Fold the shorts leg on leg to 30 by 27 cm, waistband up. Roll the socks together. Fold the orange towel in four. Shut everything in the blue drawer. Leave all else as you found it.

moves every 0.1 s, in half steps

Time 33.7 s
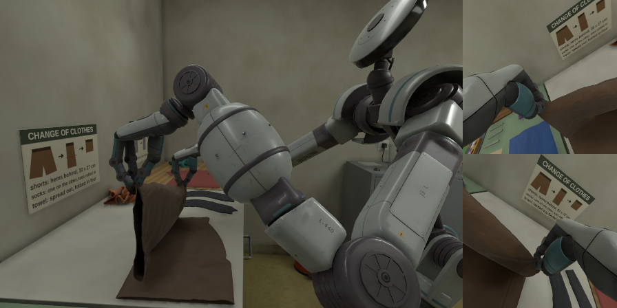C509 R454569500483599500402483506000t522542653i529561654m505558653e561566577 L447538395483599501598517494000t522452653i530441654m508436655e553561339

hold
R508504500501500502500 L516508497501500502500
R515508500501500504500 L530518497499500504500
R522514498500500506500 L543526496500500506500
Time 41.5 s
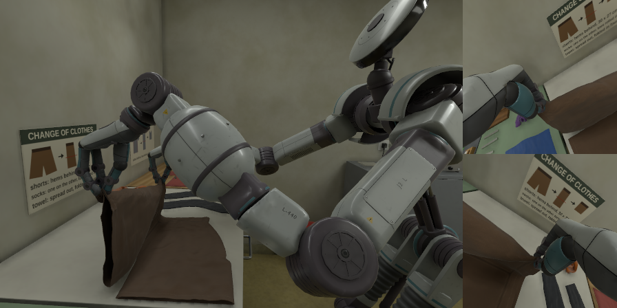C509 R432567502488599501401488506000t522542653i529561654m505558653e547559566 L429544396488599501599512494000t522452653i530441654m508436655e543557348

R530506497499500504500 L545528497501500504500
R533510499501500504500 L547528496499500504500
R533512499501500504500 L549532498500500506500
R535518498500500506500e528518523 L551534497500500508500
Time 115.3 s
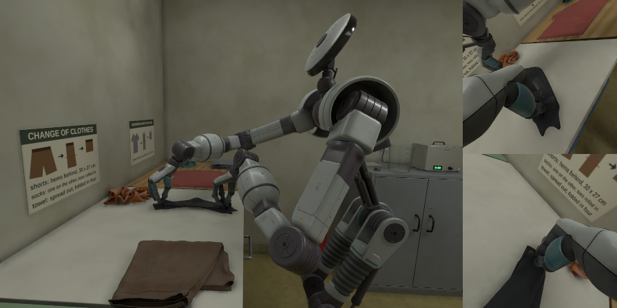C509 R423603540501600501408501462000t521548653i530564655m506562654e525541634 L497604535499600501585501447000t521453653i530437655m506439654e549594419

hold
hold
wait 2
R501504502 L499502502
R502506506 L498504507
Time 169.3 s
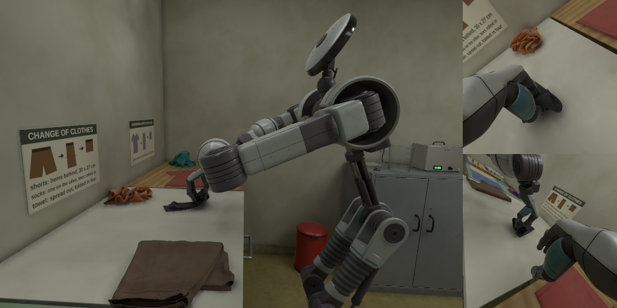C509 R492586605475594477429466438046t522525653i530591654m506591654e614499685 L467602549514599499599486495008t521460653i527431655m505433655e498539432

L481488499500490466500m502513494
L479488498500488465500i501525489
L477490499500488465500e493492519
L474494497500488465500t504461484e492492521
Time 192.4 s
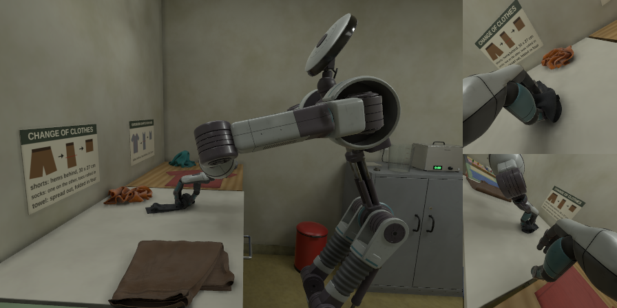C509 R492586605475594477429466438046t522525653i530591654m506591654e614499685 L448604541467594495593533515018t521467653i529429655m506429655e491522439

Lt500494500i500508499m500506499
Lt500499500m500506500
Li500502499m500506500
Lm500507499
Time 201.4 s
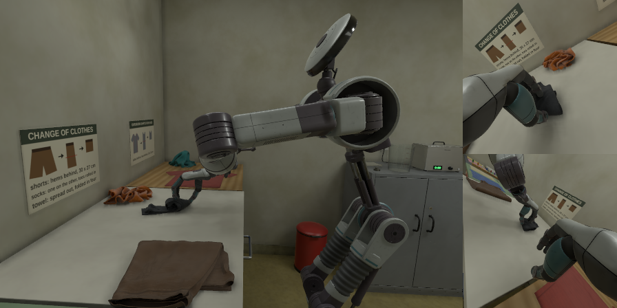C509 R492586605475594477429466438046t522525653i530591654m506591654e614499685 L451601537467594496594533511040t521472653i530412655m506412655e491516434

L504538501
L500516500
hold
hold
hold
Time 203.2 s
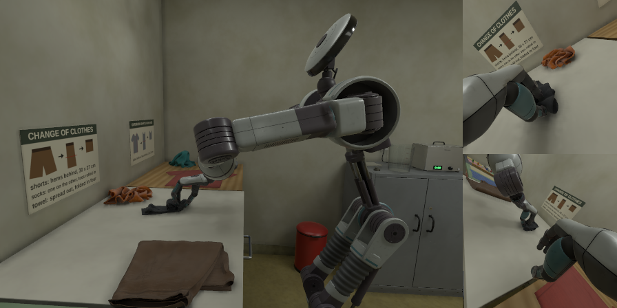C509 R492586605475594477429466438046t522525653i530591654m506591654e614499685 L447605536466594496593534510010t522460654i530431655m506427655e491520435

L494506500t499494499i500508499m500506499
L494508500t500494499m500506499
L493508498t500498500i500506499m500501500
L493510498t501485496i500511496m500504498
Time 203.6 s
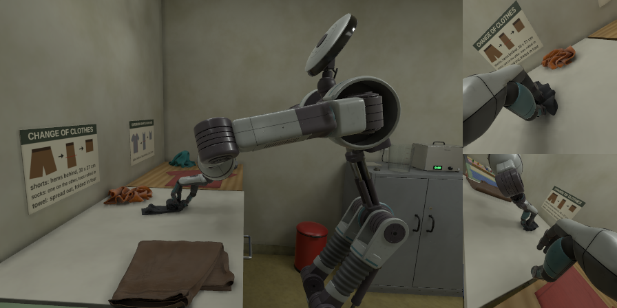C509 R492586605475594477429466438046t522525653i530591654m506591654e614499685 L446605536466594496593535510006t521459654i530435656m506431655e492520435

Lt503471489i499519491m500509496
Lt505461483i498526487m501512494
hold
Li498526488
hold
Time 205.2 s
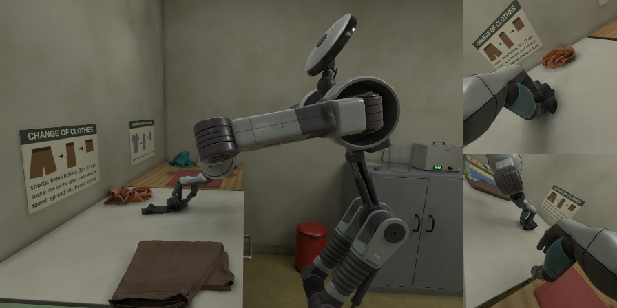C509 R492585607475594478429467438046t522525653i530591654m506591654e614499685 L448605537468595496594533512000t520453653i531435656m506435653e491519435

R497488524501502498500 L540494523502494491500e496506522
R498488528503504497500 L543496527500494494500e495508526
R498488530503504497500 L545498531501496496500
R496486530503504497500 L547498532501496496500
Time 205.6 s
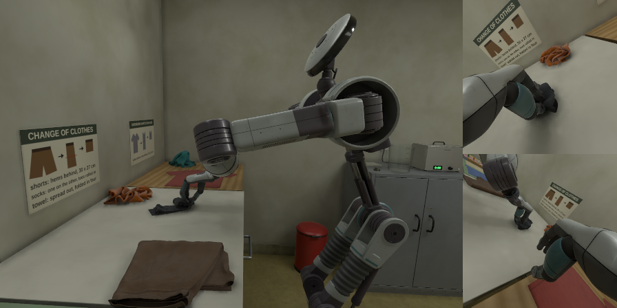C509 R491582612476595480427469440046t522525653i530591654m506591654e616497685 L456604542472596496595528516000t520453653i531435656m506435653e491521440

R497490532503504497500 L550500535500496494500
R498490534503504495500 L551502539500494494500e499516544
R498490536503504495500 L552502541e498514551
R500490535503504497500 L554500542499494496500e499516552
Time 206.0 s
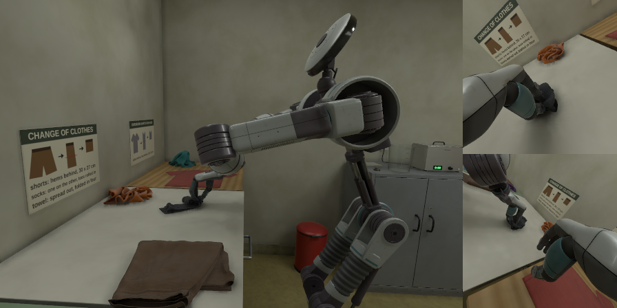C509 R491580618478596482424472441046t522525653i530591654m506591654e618494685 L465604549475597496595525519000t520453652i531435656m506435653e490524448

R501492537505506496500 L556502542501494496500e501522552
R499490538505506496500 L557500544501494496500e503524553
R501494537503504495500 L559502543501496496500e505524553
R501496537503504495500 L559500543500496494500e508524554
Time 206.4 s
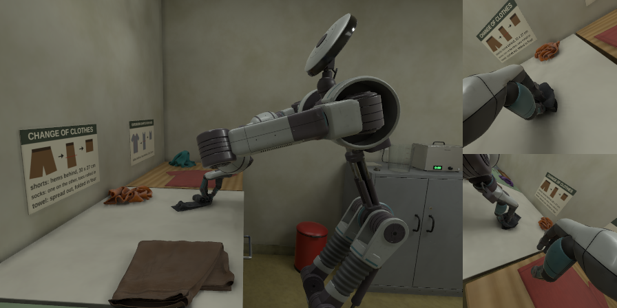C509 R491578626481597486421476443046t522525653i530591654m506591654e620492685 L478604558478597495595522523000t520453652i531435656m506435653e491529459

R501498539503504495500 L558500541501496496500e507524552
R501498539503506497500 L560502541501496496500e510524553
R503500537503504497500 L560502539e511522551
R505500536503504497500 L558500539499500498500e511518551
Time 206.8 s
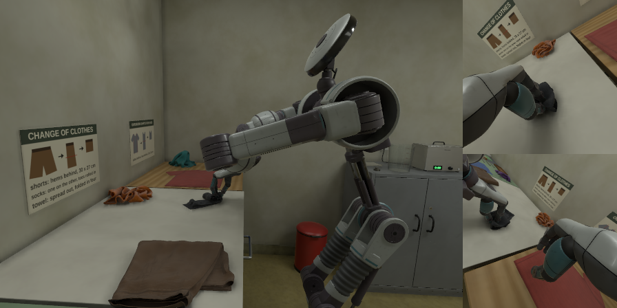C509 R491578634483598489419479445046t522525653i530591654m506591654e622491685 L490603567481598495595520525000t520453652i531435656m506435653e493534469

R506504534 L557502537e512520548
R506504534502504499500 L556502535501500498500e512520547
R506502534 L553500532501500498500e511512545
R508506533501504498500 L551502531e507494550
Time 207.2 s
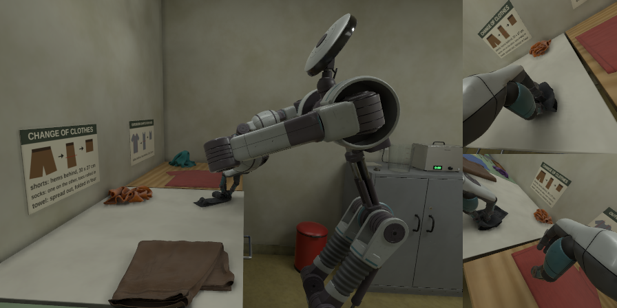C509 R493579641484598490418481446046t522525653i530591654m506591654e624489685 L502604574482598496595519525000t520453652i531435656m506435653e495537479

R507504531 L548500529499500498500e504476555
R507506529 L544500529e503470553
R506508527502502499500 L543502525e504476549
R507508523 L538500522499500498500e504480543
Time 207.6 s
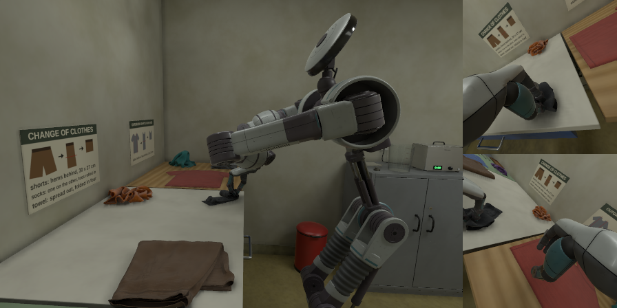C509 R494580647484598491417482448046t522525653i530591654m506591654e625488684 L511604579482598496595518525000t520453652i531435656m506435653e496532490

R506506519 L535502519e505484536
R503502512500502500500 L520500513501500498500e502488522
hold
L500500500499500498500
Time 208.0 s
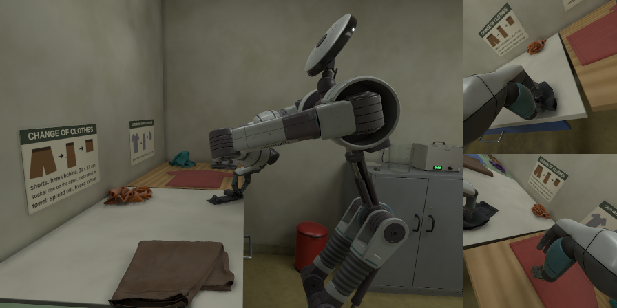C509 R495581650485598491416482449046t522525653i530591654m506591654e626488684 L516604582483599496595517525000t520453652i531435656m506435653e497530495

hold
hold
hold
R501500502
hold
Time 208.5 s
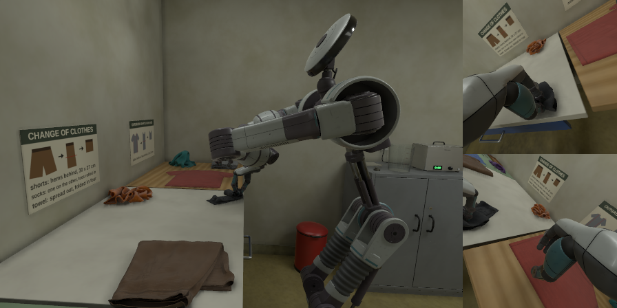C509 R495581650485598491416482449046t522525653i530591654m506591654e626488684 L516604582484599496595517525000t520453652i531435656m506435653e497530495

hold
hold
L498494499502500493500e500510485
R501500502 L496488499505498488500e498520471
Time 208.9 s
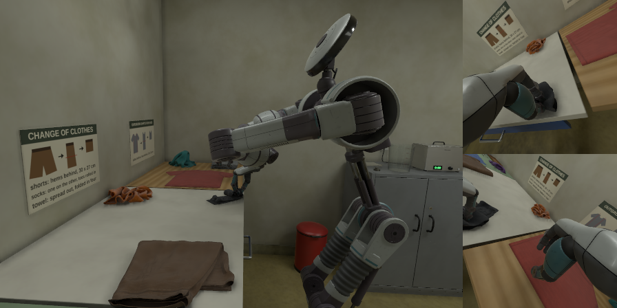C509 R495581650485598491416482449046t522525653i530591654m506591654e626488684 L516603582486599496596514525000t520453652i531435656m506435653e496530494

L493484498506496484500e497526463
L493484498505496482500e499530463
L491482497505496482500e502538458
L489482497506496479500e502532458
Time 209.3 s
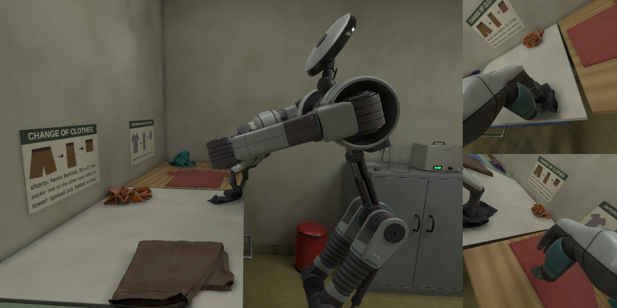C509 R495581650485598491416482449046t522525653i530591654m506591654e626488684 L515599582499600500596501528000t519453652i531435656m506436653e496536487

R500500500 L488484493506496477500i497527487
L486482494508496477500
L486484494508496477500e489488462
L483484492509496474500e481466464
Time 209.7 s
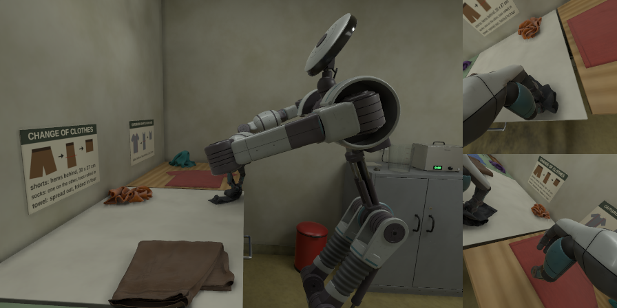C509 R495581650485598491416482449046t522525653i530591654m506591654e626488684 L513597581513599504594486530000t519453652i530435655m506436653e496539479

L481482491509496474500e478454461
L480486489509494474500e481460458
L476484488511492474500e484462455
L473486485510492472500m500509496e491482448
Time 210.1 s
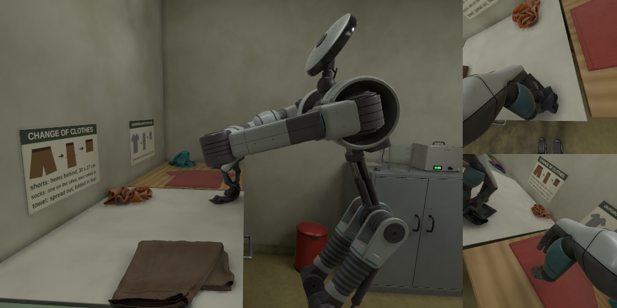C509 R495580650484598491416482449046t522525653i530591654m506591654e626488684 L509593579532594513588466533000t519453652i530435655m506436653e492530471

L470488484510492472500e497504447
L468492483510492472500t507465485
L468496483511492474500i498528487
L470498482511492474500
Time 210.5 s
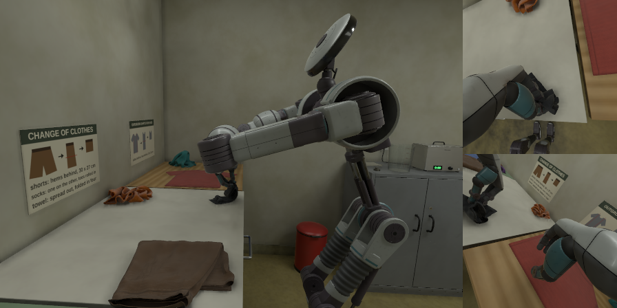C509 R495581650485598491416482449046t522525653i530591654m506591654e626488684 L504591576546586520579449534000t519453653i530435655m505436653e492532460

L470502482512492476500t507464484m502509496
L471506481512494476500
L471510479512494478500
L471510479512492478500
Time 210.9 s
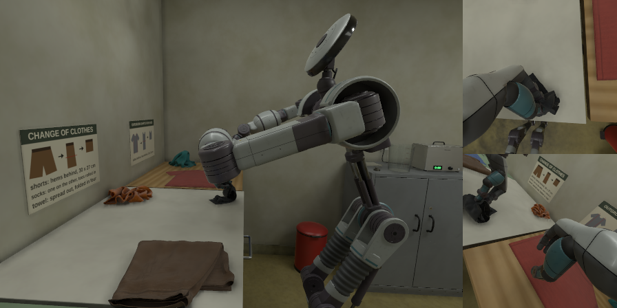C509 R495580650485598491416482449046t522525653i530591654m506591654e626488684 L498592573560574531566433533000t519454653i530436655m506437653e494538452

L471514479511492480500
L470516478509492481500
L470522478510492485500
L468526476509492487500e519532471
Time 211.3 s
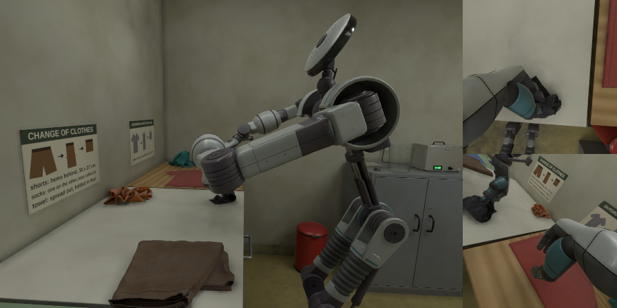C509 R495580650485598491416482449046t522525653i530591654m506591654e626488684 L493595569567564539555423532000t519454653i530436655m506437653e497543445

L470532476507492489500e520534475
L470532478505492490500
L483524484
L492510494
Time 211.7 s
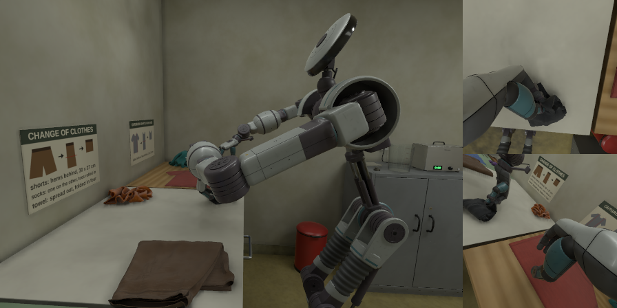C509 R495581650485598491416482449046t522525653i530591654m506591654e626488684 L488600565568559543549419531000t519454653i530436655m506437653e500549440

hold
hold
hold
L497500497500498500500
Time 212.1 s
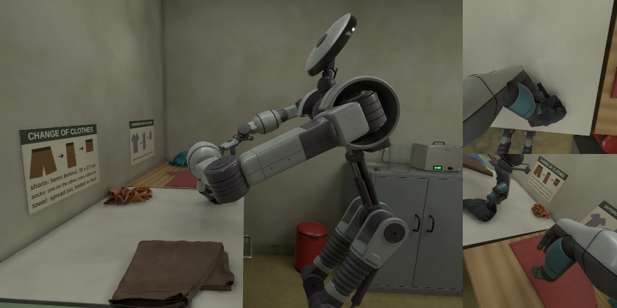C509 R495580650485598491416482449046t522525653i530591654m506591654e626488684 L488600565568559543550419531000t519454653i530436655m506437653e500549440

L493502496
L489502493500496500500
L489504493
L489504493500496500500
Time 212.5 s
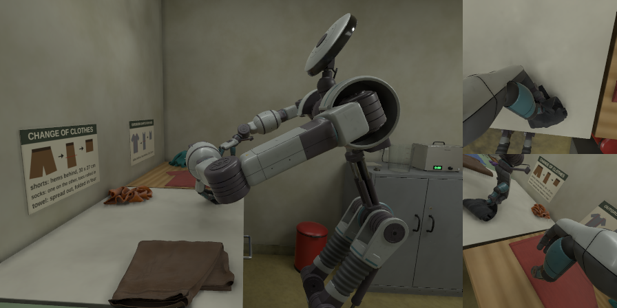C509 R495580650485598491416482449046t522525653i530591654m506591654e626488684 L486601564567559545549419532000t519454653i530436655m506437653e500549439

L492504494
L494502495
hold
hold
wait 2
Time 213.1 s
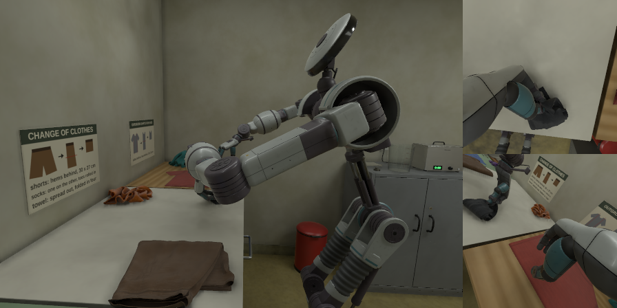C509 R495580650485598491416482449046t522525653i530591654m506591654e626488684 L485601563567559546549419533000t519454653i530436655m506437653e501549438

L499498498497498503500t506468487i498523490m500506497
L498496499495498506500t504490495i499502497m499492500
L498494499496500507500t503515501i500479501m500481501
L498494499494500508500t502525501i499473500m500476501
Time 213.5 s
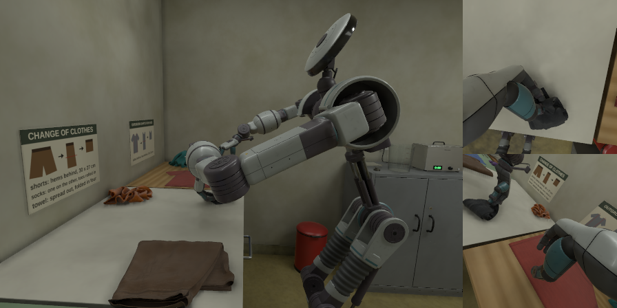C509 R495580650485598491416482449046t522525653i530591654m506591654e626488684 L485601563564562544552422535012t521458652i530426655m506424654e500548439

L497494497494500508500t502528501i499475499m500481501
L495492497492500509500t500515500i500485499m500486501
L495494497493500511500t500504499i500494499
L495492497493500511500t500499500i500499500m500496500
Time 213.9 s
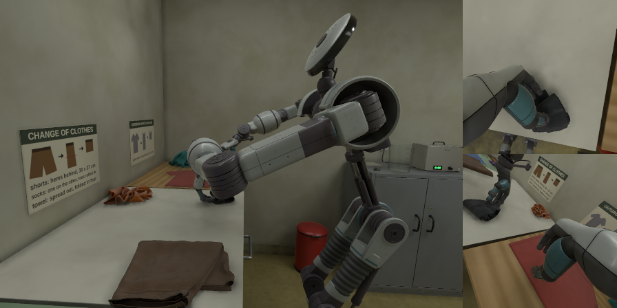C509 R495580650485598491416482449046t522525653i530591654m506591654e626488684 L483599562560569541557427539052t521479653i530406655m506407655e499545439

L497494497493500511500m500499500
L495492497493500511500
L497494497491500513500
L497494497491500513500
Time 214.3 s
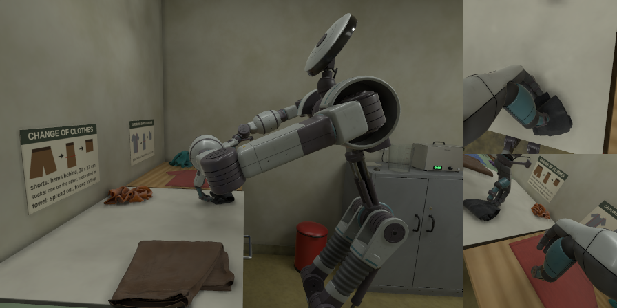C509 R495580650485598491416482449046t522525653i530591654m506591654e626488684 L482598561554576537562435543051t521478653i529407655m506406655e497542440

L498494499491500511500
L495494497493500511500
L495494497493500511500
L495496497493500511500
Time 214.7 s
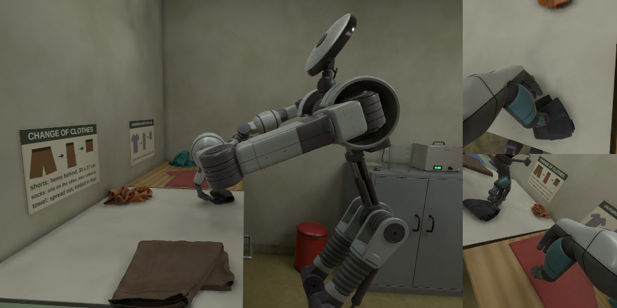C509 R495581650485598491416482449046t522525653i530591654m506591654e626488684 L481597560548581533567442547051t521478653i529407655m506406655e496539442

L498494499493500511500
L497496497493500511500
L495496497493500511500
L495498497494500508500e492482509
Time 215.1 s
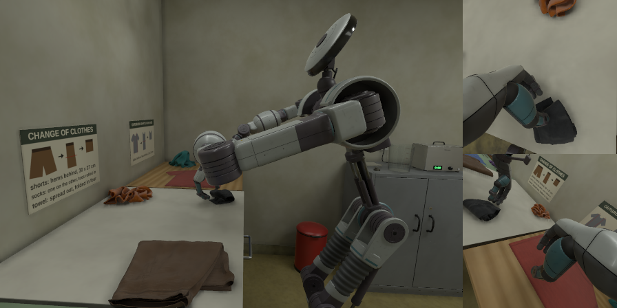C509 R495580650485598491416482449046t522525653i530591654m506591654e626488684 L480597560542586529571449549051t521478653i529407655m506406655e495537444

L498498499494500508500
L498498499495500506500
hold
L499498498499500502500
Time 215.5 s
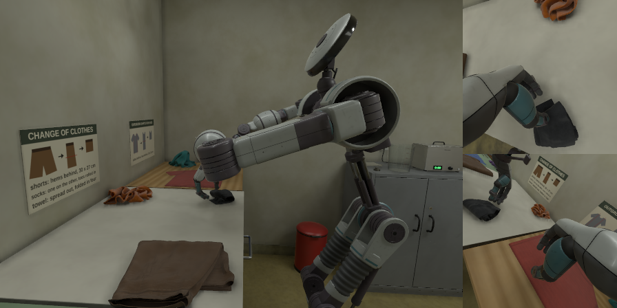C509 R495580650485598491416482449046t522525653i530591654m506591654e626488684 L479597559539588527572453550051t521478653i529407655m506406655e494535445

hold
L500500500
hold
hold
R480492489501502498500t500501500m500498500 L496482499497506505500t500498500i500502500m500502500
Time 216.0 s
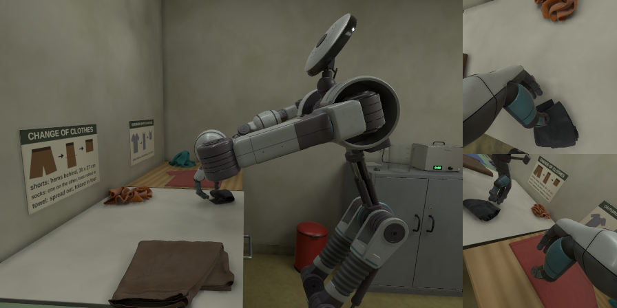C509 R495580650485598491416482449046t522525653i530591654m506591654e626488684 L479597559538589527573453550051t521478653i529407655m506406655e494535445

R460482478503506495500i500501500m500499500 L493464496495512510500t500495500i500505500m500505500
R445476468502508493500t500509499i500495500m500497500 L486450494491516513500t500497500i500502500m500501500
R440474468502510493500t500501500i500500501m500499500 L483452491491518513500t501486498i500508499m500504499
R433472464502510493500t500501500i500499500 L476448490491520517500t500498500i500501500m500502500
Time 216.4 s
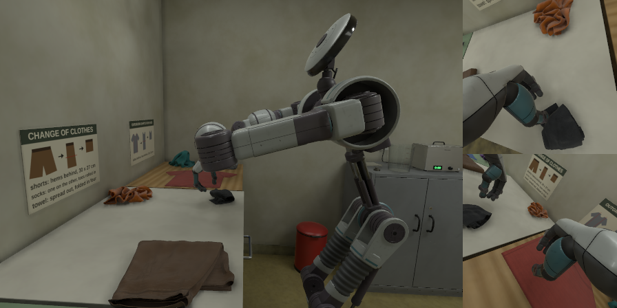C509 R484576644489599494412487454039t522529653i530589655m506589654e619493685 L476587557532593518582463544037t522469653i529413654m506410654e491528445

R428472463504512493500t501512498i500492499m500495499 L471450488491522517500t500493499i500505499m500504499e488446495
R423476460504512493500t500499500i500499500m500499500 L466458485492524517500t499505501i500498501m500501501e490448488
R418478458504512493500 L458466479494526514500
R413488455504512493500m500502501 L451474475497528511500
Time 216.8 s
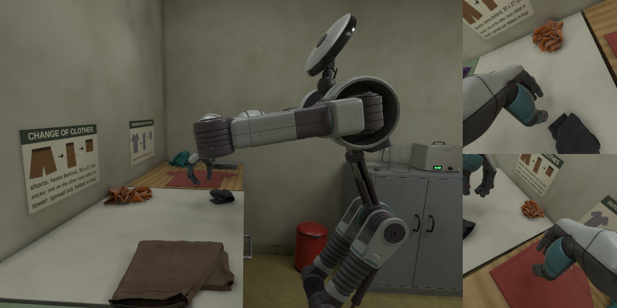C509 R469571637494600496408493461038t522529653i530588655m506587654e604504685 L469579554524597508592475530039t521472653i529412655m506412655e490518443

R409492454504514493500i500501500 L443476471498528509500
R409498454504512493500m500501500e397554476 L431478466500530508500
R409498454504512493500 L427478463500530508500
R409500454504512493500 L419478459500530508500e508474450
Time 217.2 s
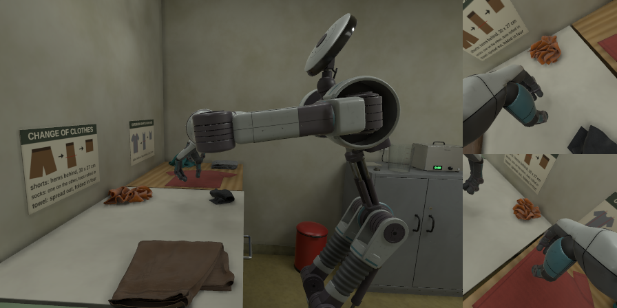C509 R450570628500600499405499469040t521528653i530588655m506588654e583516680 L455575547520598502597480510040t521472653i529412655m506412655e490513435

R409502454503512495500 L415482459500530508500e509476452
R410500456503510495500 L408484457502528508500e510482455
R413500459503510495500 L405488453502528508500e511490459
R415500461503510495500 L403488454500526508500e510492464
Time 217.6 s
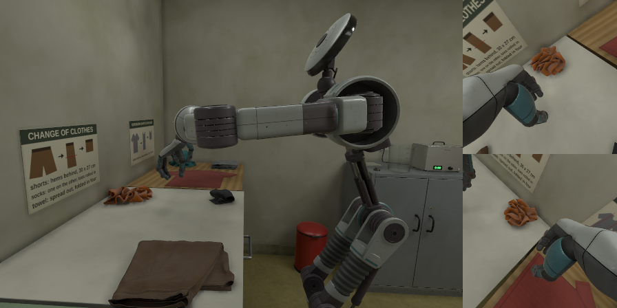C509 R432570619504600500403504477040t521528653i530588655m506588654e562523671 L436572538515599499598485490040t521472653i529412655m506412655e492509427

R420502461503510495500 L405492453500526508500e508494471
R427502465503508495500 L408494457502524508500e506498477
R432500468503508497500 L410496456502522506500e505500482
R438500473503506497500 L415498461502518506500e503502491
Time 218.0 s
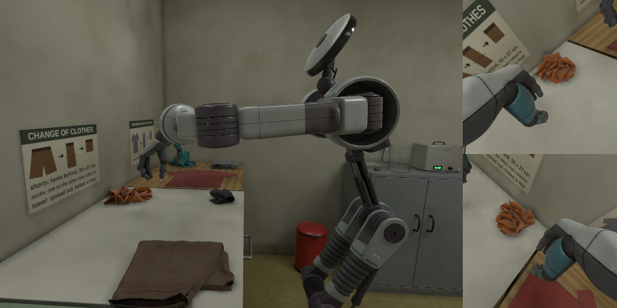C509 R419570613508600500402508482040t521528653i530588655m506588654e546525661 L420571530511599497596488475040t521472653i529412655m506412655e493507422

R446500474501506498500 L425500466502516506500
R466498485 L454500478
L483502491501504502500
hold
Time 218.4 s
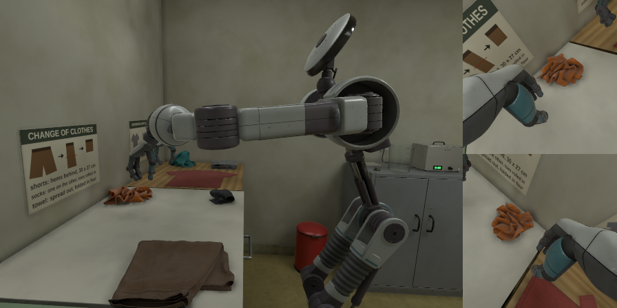C509 R412571610509600501402509485040t521528653i530588655m506588654e538526655 L409571525509600497594490468040t521472653i529412655m506412655e493508422

hold
hold
hold
hold
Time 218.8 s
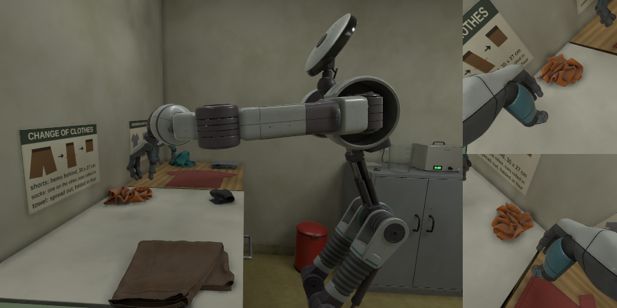C509 R412571610509600501402509485040t521528653i530588655m506588654e539526655 L409570525509600497594491468040t521472653i529412655m506412655e493508422

R498502499 L499502498
L500502500
hold
hold
hold
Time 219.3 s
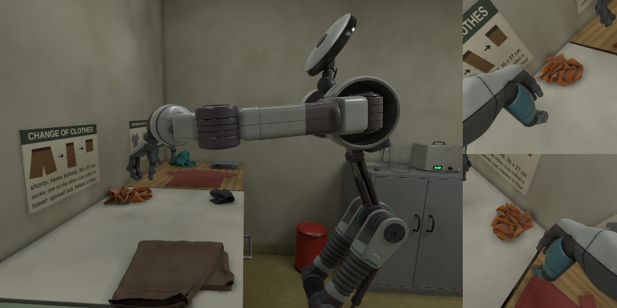C509 R412571610509600501402509485040t521528653i530588655m506588654e538526655 L409571525509600497594491468040t521472653i529412655m506412655e493508422

L482504501502500506500t500497500i501504500m500503500
L465506502503502512500t501496499i500504499m500502499
L453512504505504517500t501486497i500510498m500505498
R498500501 L447514505508504519500t500498500i500501500m500502500
